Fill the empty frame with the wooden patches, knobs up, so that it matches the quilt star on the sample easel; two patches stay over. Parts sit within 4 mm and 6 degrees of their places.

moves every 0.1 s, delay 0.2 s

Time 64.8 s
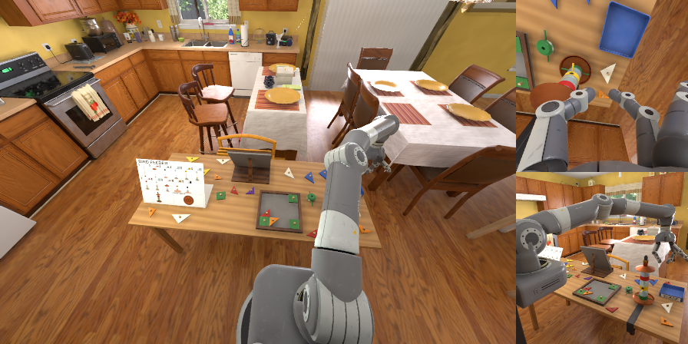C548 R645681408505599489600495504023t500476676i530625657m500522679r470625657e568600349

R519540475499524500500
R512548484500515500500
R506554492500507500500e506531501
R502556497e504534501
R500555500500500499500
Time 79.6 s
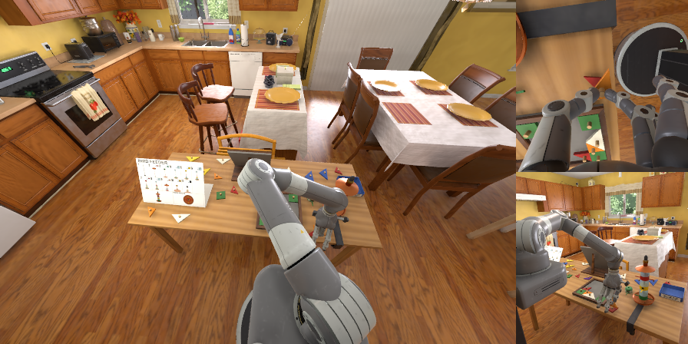C548 R580731352499600495472495404007t500484676i530595676m500514678r470595676e495613344

R460501543500503501500e481506487
R470502536e488509492
R479503526500501501500
R488503515
R495503507t500510496m500484494
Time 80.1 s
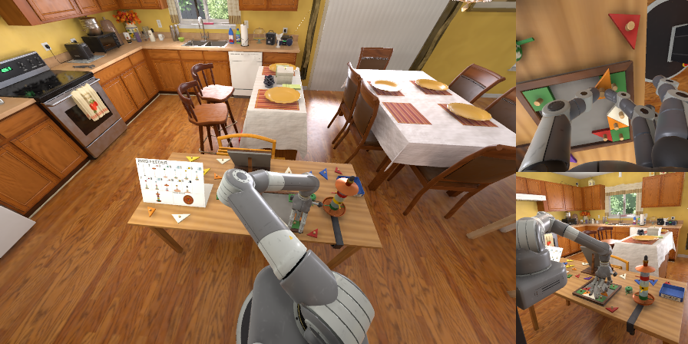C548 R556731374499600494467494406007t500484676i530595676m500514678r470594677e481616335

R499501502501500500500t500509496i500499500m500486494
Rt500506498m500491497r500499500
Ri500502499r500502499
Ri500504499r500504498
R500502500t500506498i500505498r500505498
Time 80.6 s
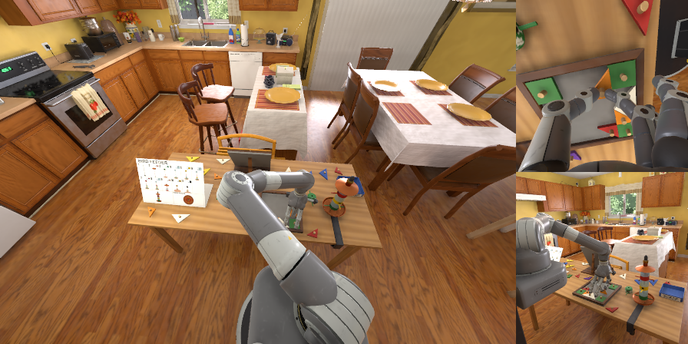C548 R553733378499600494466494406008t500484676i530594676m500515678r470594677e481617335

R500508500500499501500
R500512500500498501500
R500511500
R500508500
R500507500
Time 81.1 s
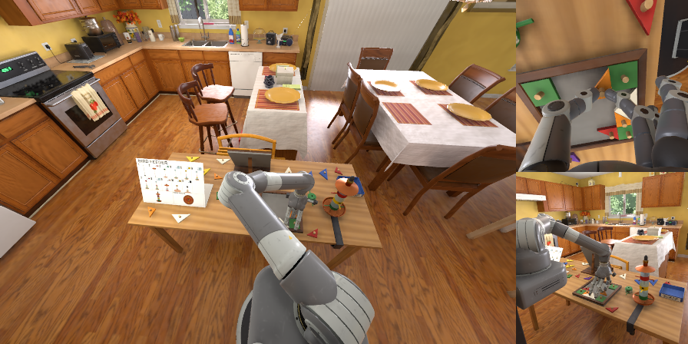C548 R553736378498600494467494406008t500483676i530599674m500515679r470599674e481619336

R501506500i500501500r500501499
R501506500
R500504500
hold
hold
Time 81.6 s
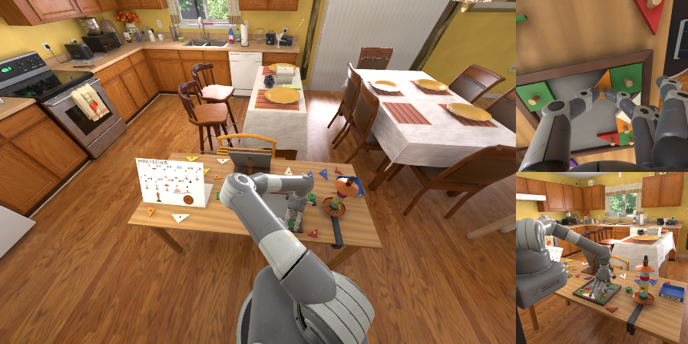C548 R553740378498600494468494406008t500483676i530600674m500515679r470599674e482621336

Rt500504499m500494498
Rt500501500m500499500
R500501500t500499500m500501500
Rt500497500m500502500
Rt500495500m500503499
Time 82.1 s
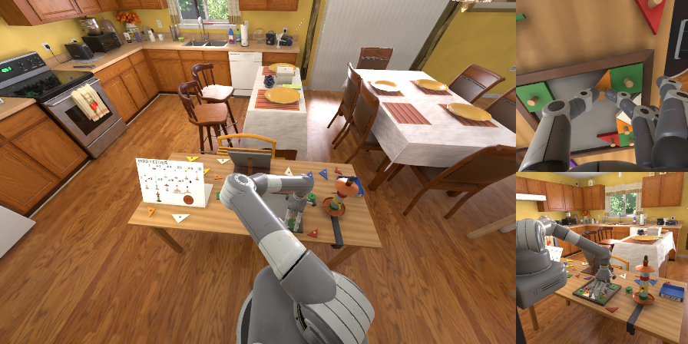C548 R553740379498600495468494406009t500483676i530600674m500515679r470600674e482622336

Rt500494500i500505498m500505499r500504498
Rt500494500i500514491m500504499r500513492
Rt500497500i500515490m500502500r500516490
R500497500t500497500i500516488m500502500r500515490
R500492500i500512491r500511492
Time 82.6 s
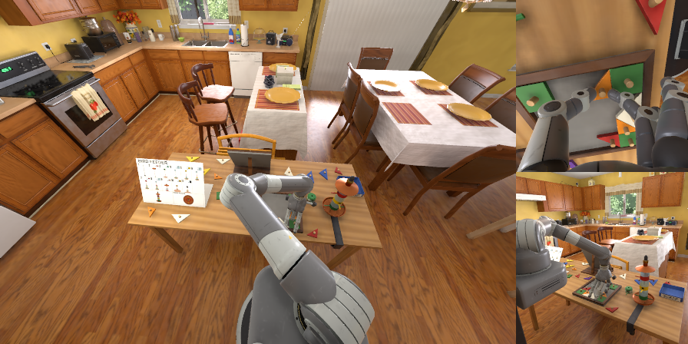C548 R553740378498600494468494406020t500477676i530608669m500521678r470607669e482622336

R501487499t500499500i500508493m500501500r500509493
R504483496i500505496
R510482490
R521487479e505490503
R533493468r500501499e512494508
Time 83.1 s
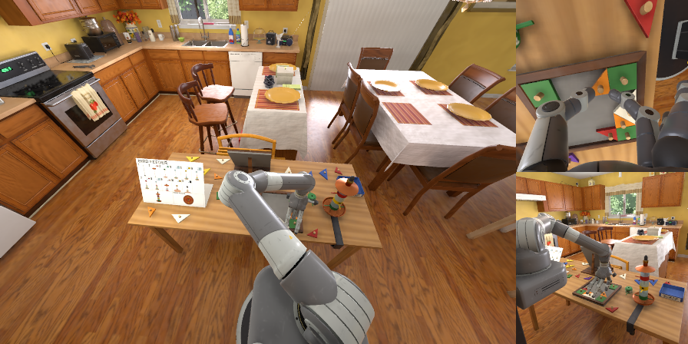C548 R554734377498600495468494405023t500476676i530624657m500522678r470623658e482618336

R542498460e521495514
R544502458e526499517
R539507462
R529511471
R517511483
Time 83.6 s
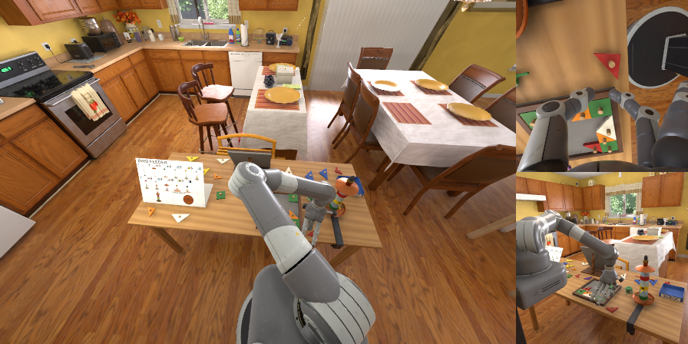C548 R574732358498600495468494405023t500476676i530625657m500522678r470624657e490614341

R508508492
hold
hold
hold
R500507500
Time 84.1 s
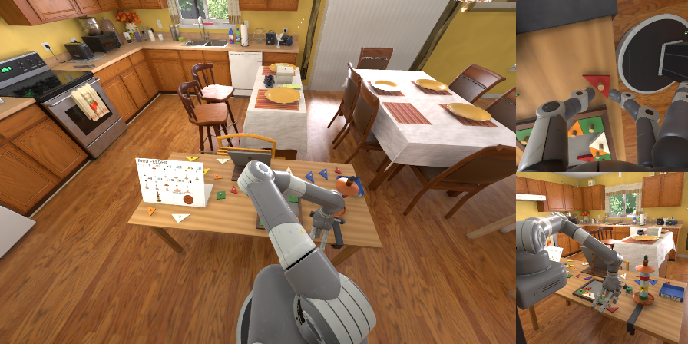C548 R580736351498600495468494406023t500476676i530625657m500522678r470624657e497617346

R501513500
R501513500
R500510500t500505500m500495500
R499507500t500506500
R499505500t500506500m500494500
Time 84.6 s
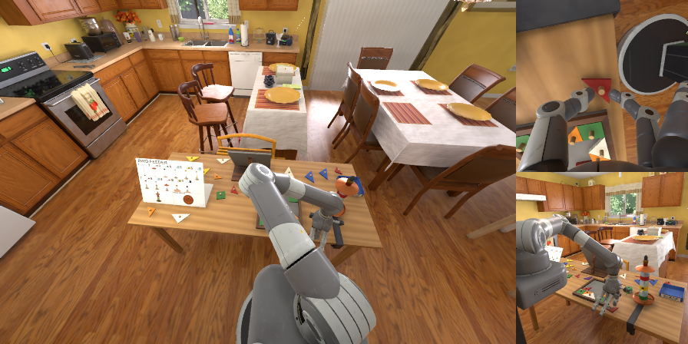C548 R580741351498600494468494406023t500476676i530625657m500522678r470624657e498620346

R500502500t500506500m500494500
Rt500506500m500494500
Rt500503500m500499500
Rt500504498i500499501m500493497r500499501
Rt500507496i500495504m500487494r500494505
Rt500510495i500491507m500482492r500493506
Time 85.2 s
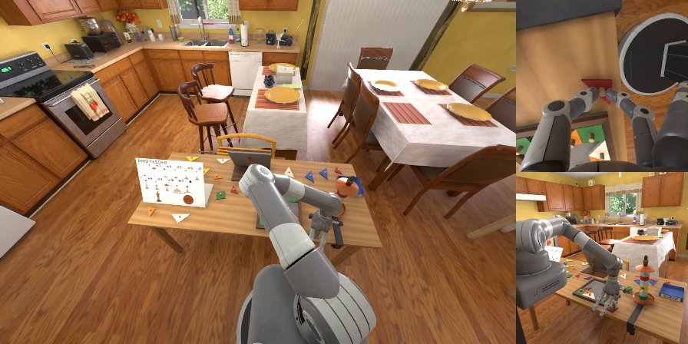C548 R580742352498600495468494406010t500483677i530625657m500516679r470624657e498621346

R500499500i500492506r500492506
R500494500t500510496i500492506r500492506
R500488500500499500500i500492505r500492506
R498481500500497500500i500492505r500492505e496487497
R495477502500494500500i500492505r500492505e493483495
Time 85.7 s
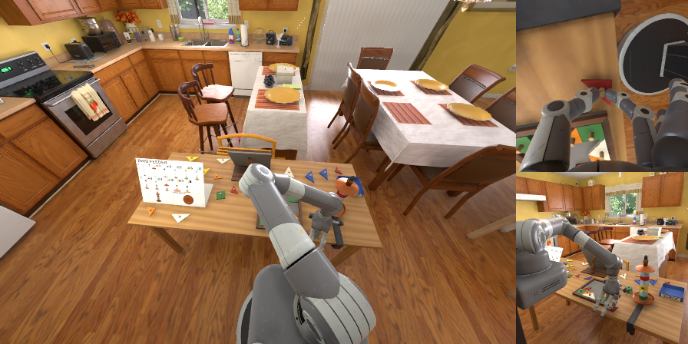C548 R580741351498600494468494406007t500484676i530615664m500514678r470616664e498620346

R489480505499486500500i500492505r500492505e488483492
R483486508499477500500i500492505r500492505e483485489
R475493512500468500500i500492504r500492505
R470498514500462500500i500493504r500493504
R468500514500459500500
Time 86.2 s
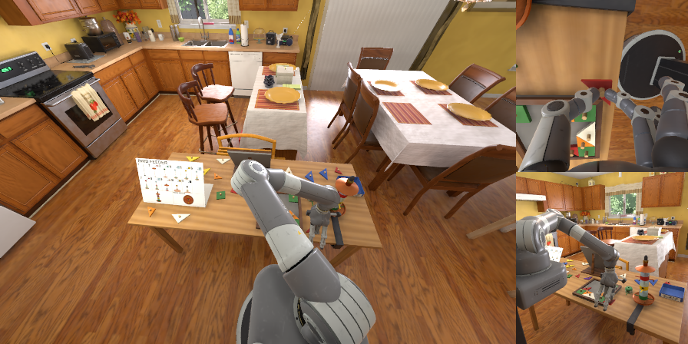C548 R574731354500600494496494400007t500484676i530602673m500514678r470602673e492612342

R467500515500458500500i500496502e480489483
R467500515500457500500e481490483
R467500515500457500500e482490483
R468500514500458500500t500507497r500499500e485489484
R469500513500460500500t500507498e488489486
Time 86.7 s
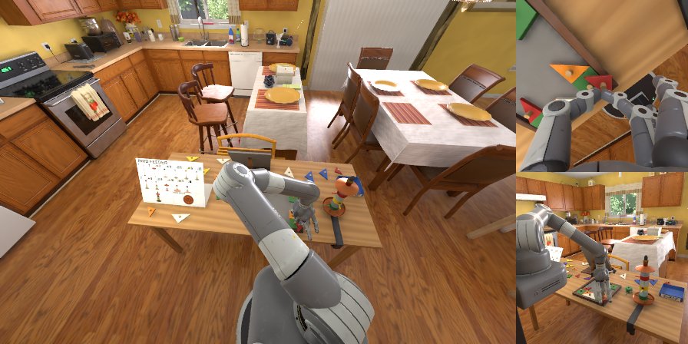C548 R558731362504600495563494423000t500487674i530595676m500507675r470597676e481605333

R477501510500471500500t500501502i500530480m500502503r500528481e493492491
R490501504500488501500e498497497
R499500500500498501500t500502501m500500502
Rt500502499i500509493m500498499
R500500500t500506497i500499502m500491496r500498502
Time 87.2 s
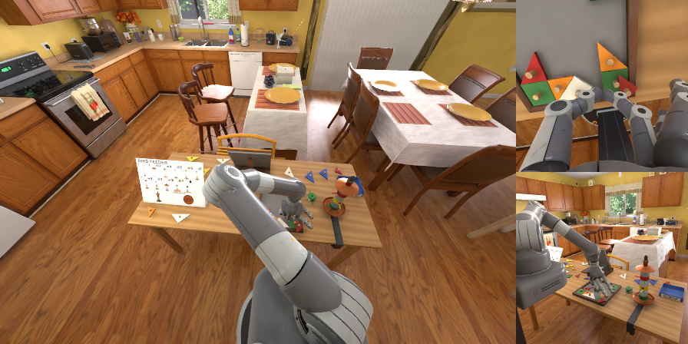C548 R545731367506600498596493471000t500488676i530616664m500509677r470617664e475601327

R500500500500500500500t500509496i500495505m500487494r500492506
R502500499500498500500t500506497i500495504m500491496r500494505
R504499497500496500500t500497499i500500499m500502499r500500499
R511499493500491500500t500488500i500504496m500513501r500506495
R520500489500484500500t500487500i500506495m500515501r500507495
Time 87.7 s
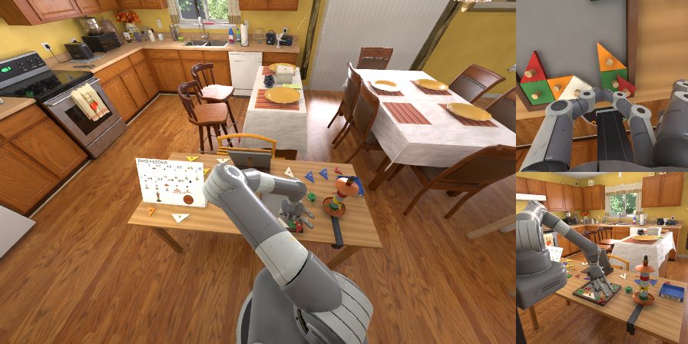C548 R546731367506600498596494473000t500489675i530619662m500508677r470618663e476601327

R525500487500481500500t500489501
R526499486500480500500t500495501m500505501
R519500490500484500500
R511500494500491500500
R504500498500496500500e500501501
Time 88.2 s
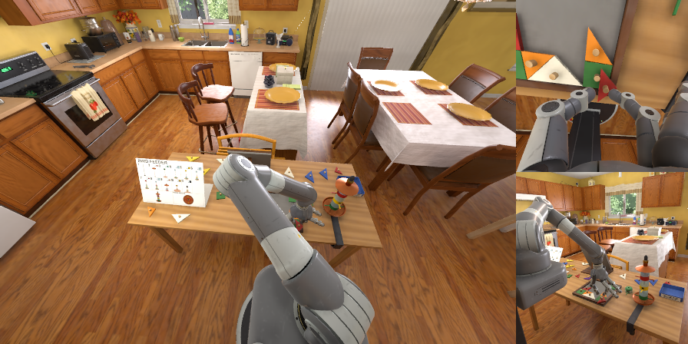C548 R557731361506600500600494504023t500476676i530625656m500522678r470625657e483597333

R501500499
hold
hold
R500506500
R500512500
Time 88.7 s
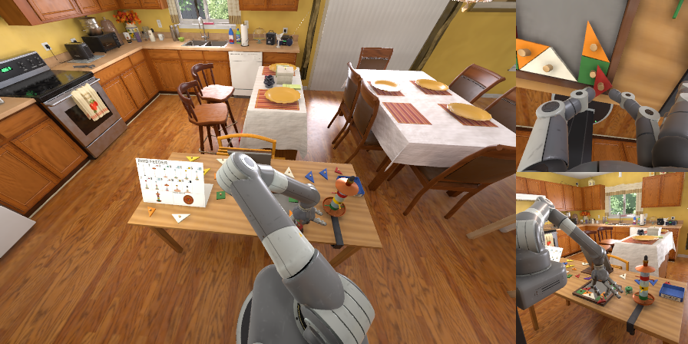C548 R559731360506600501599494510023t500476676i530625656m500522678r470625657e485597334

R501513500
R500511500t500505500m500495500
R499507500m500494500
R500504500t500506500m500494500
Rt500506500m500494500
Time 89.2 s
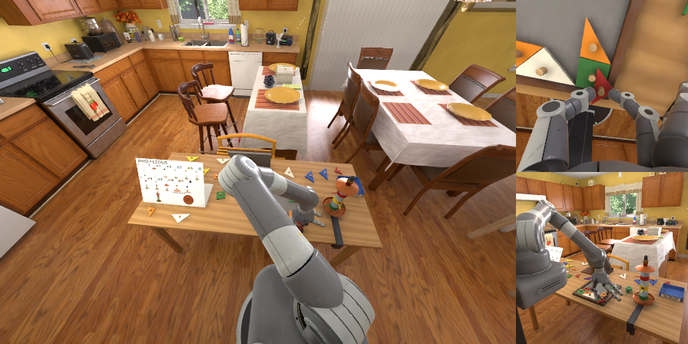C548 R559736360506600501599494510021t500477676i530625656m500521678r470625657e485601336

Rt500505500m500494500
Rt500501499m500498499
Rt500504498i500497502m500492496r500498502
Rt500508496i500493506m500486493r500494505
Rt500511496i500493506m500483493r500493506
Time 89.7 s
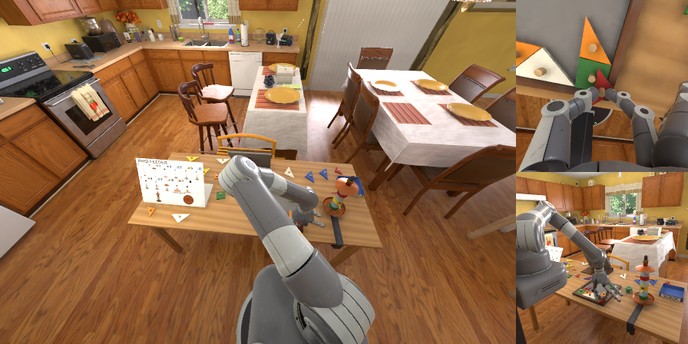C548 R559737360506600501599494510010t500482677i530625656m500515679r470625657e486601336

Ri500492506r500493506
R500496500i500492506r500492506
R500492500t500510496i500492506r500492506
R498488500500498500500i500492505r500492506
R496486502500495500500i500492505r500492505
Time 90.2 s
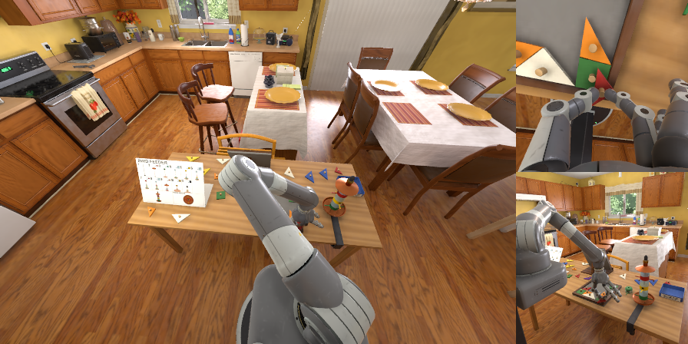C548 R559737360506600501599494510007t500483676i530615665m500514678r470616664e486601336

R489489506500487500500i500492505r500494504
R483495509500479500500i500492505r500498501e492492491
R476498513500471500500i500492504r500497502e491494490
R472500514499467500500e492493491
R474501513499469500500i500496502e494494493
